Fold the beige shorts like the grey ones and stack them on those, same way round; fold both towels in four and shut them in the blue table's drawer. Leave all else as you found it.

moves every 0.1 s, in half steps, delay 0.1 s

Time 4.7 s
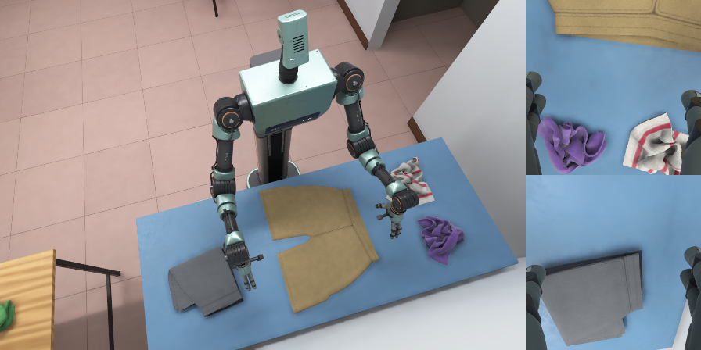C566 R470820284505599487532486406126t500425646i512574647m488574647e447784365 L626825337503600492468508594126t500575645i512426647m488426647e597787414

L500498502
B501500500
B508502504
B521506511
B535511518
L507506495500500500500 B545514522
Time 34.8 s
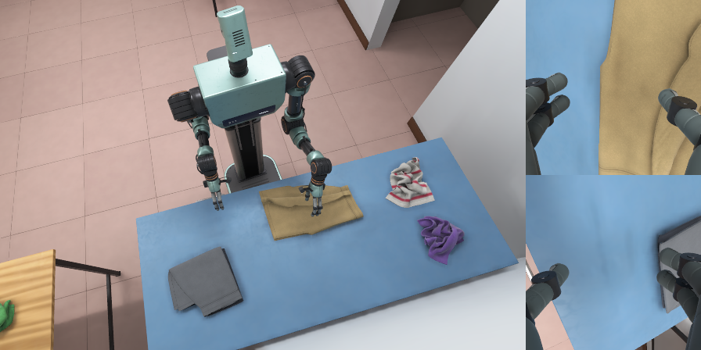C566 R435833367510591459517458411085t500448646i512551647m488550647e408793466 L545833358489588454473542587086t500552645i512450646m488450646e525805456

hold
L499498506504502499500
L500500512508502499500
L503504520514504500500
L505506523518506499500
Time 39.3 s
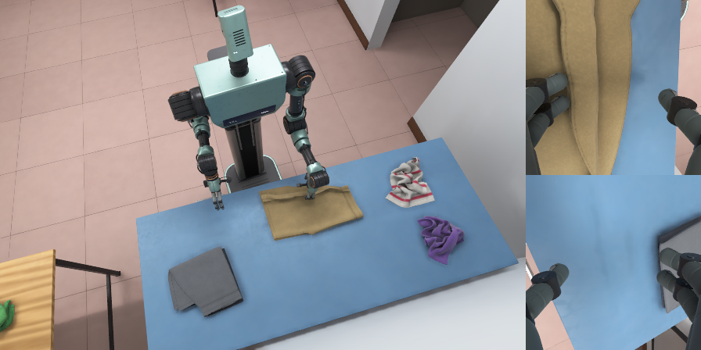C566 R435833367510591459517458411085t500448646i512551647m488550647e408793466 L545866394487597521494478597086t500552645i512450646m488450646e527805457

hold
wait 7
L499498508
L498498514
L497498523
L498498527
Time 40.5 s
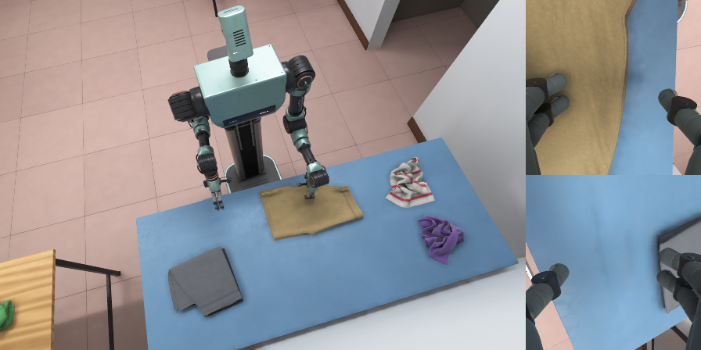C566 R435833367510591459517458411085t500448646i512551647m488550647e408793466 L545866396487597521494478597086t500552645i512450646m488450646e526805459

L498496531
L499496533
L497498533
L497498533
L497498533
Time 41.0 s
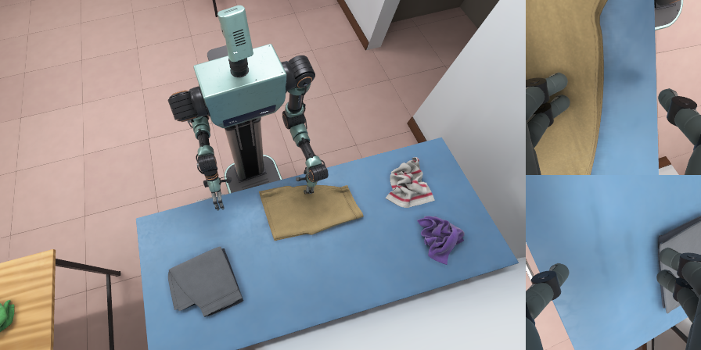C566 R435833367510591459517458411085t500448646i512551647m488550647e408793466 L545865403487597521494478597086t500552645i512450646m488450646e526805465

L497496535
L497498535
L499496533
L500494526
L499490524
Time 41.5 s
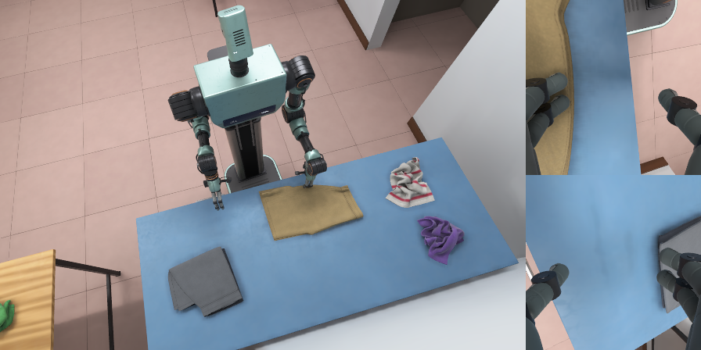C566 R435833367510591459517458411085t500448646i512551647m488550647e408793466 L544865412487597521494478597086t500552645i512450646m488449646e526804475

L499484522
L499478520
L500472516
L502470514
L501474510
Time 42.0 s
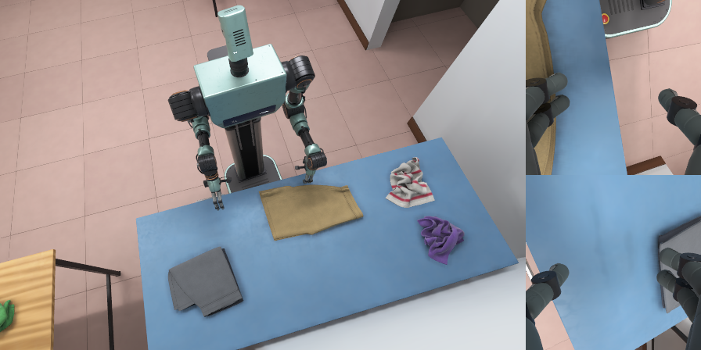C566 R435833367510591459517458411085t500448646i512551647m488550647e408793466 L544860416487597521494478597086t500552645i512450646m488449646e526803479

L501480506
L501488504
hold
L498498500
hold
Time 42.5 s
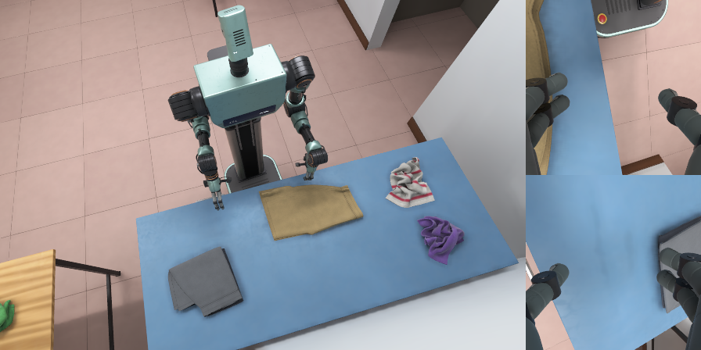C566 R435833367510591459517458411085t500448646i512551647m488550647e408793466 L544856418487597521494478597086t500552645i512450646m488449646e528803481

L500498500500498500500t500496500i500505500m500505500
L510494497500494500500t500488500i500512500m500513500
L519490491498488498500i500512500
L530484486497480496500t500491500i500512500m500512500
L536482481497472496500t500495500i500510500m500506500
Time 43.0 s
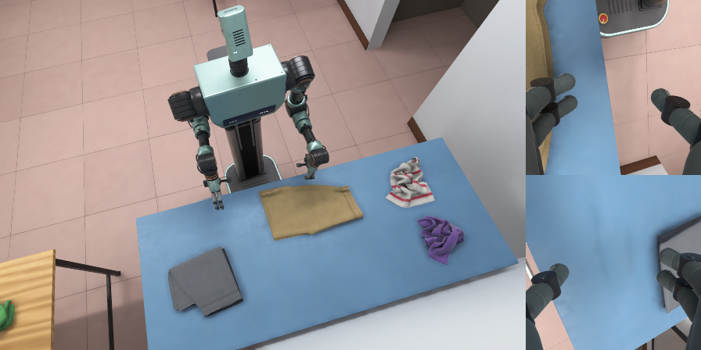C566 R435833367510591459517458411085t500448646i512551647m488550647e408793466 L547855417487597520488479597064t500542645i512460646m488461646e533803481

L542480480497468494500t500493500i500505500m500505500
L543482478495466495500t500496500i500504500m500505500
L547482475495466495500t500495500
L545486477495466497500t500498500i500502500m500502500
L545486477495466495500t500490499i500508499m500507499
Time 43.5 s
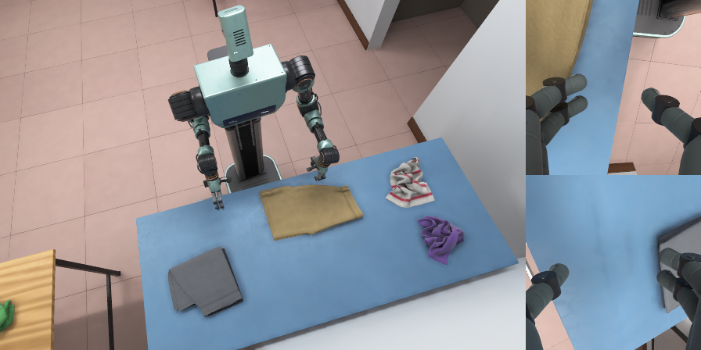C566 R435833367510591459517458411085t500448646i512551647m488550647e408793466 L557851411487598514462482591050t500535645i512468647m488468647e546801480

L543488478495466495500t500498500i500502500m500502500
L541490476495466495500i500499500m500499500
L541492476497466494500
L541494476497466494500
L541494476495466495500
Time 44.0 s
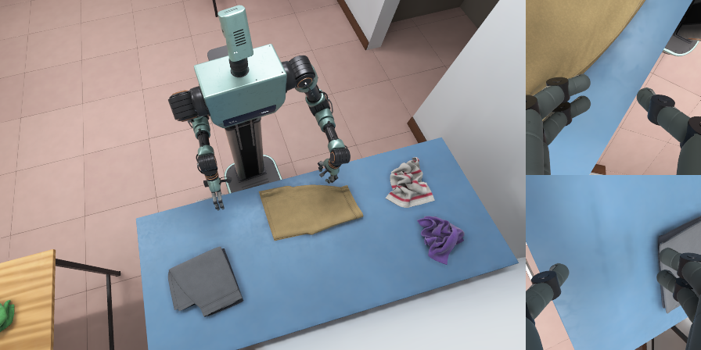C566 R435833367510591459517458411085t500448646i512551647m488550647e408793466 L568848405488599506436487576044t500531645i512470646m488470646e558797478

L541494476495466495500
L539496476495466495500
L537496476495466495500
L537498476495466495500
L539498474497466496500
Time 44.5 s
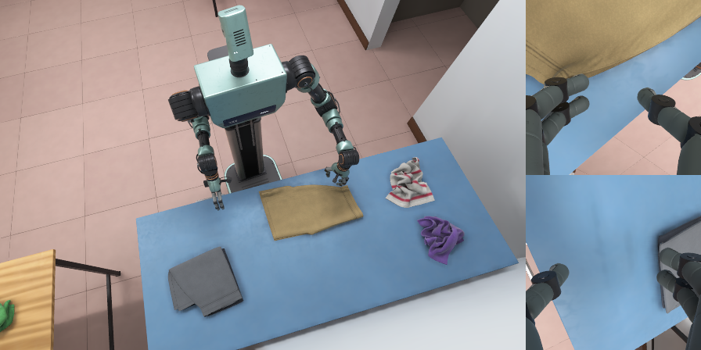C566 R435833367510591459517458411085t500448646i512551647m488550647e408793466 L580848398492600499414493550046t500532645i512469646m488469646e566794475

L539502474502464498500
L539504474502464500500
L535508475502466500500
L535512475502466500500
L535514475502466500500
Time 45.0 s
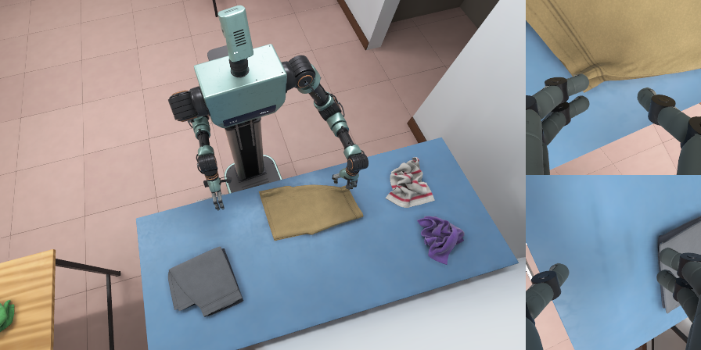C566 R435833367510591459517458411085t500448646i512551647m488550647e408793466 L591849391493600498402494521046t500532645i512469646m488469646e569794466

L535516477502466500500
L535518475502464500500
L533522475502466500500
L533524475502466500500
L531524475502468500500
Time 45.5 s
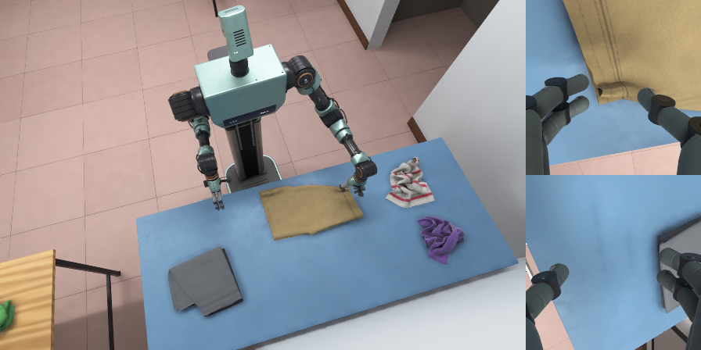C566 R435833367510591459517458411085t500448646i512551647m488550647e408793466 L599854385493600498401493493046t500532645i512469646m488469646e570793458

L529522478502470500500
L522518483500476500500
L514512488500482498500
L507506495500490498500
hold
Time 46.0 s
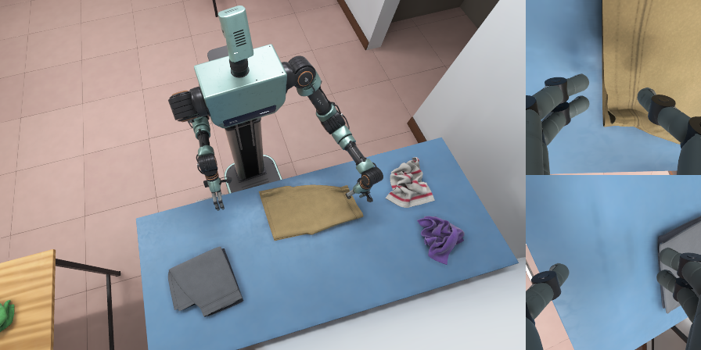C566 R435833367510591459517458411085t500448646i512551647m488550647e408793466 L606860380493600498405493469046t500532645i512469646m488469646e570792449

hold
hold
hold
L498502500
L498510500
L496518501
